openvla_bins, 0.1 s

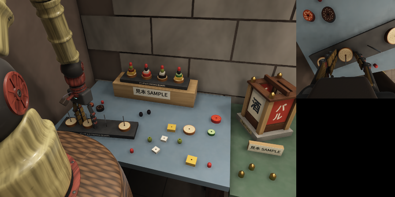R -275 106 986, 5 81 58, 87 25 -43, 65. Base. Camera 685, -5 -81 -58

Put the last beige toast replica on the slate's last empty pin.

127 120 122 128 128 128 126 128 128 128
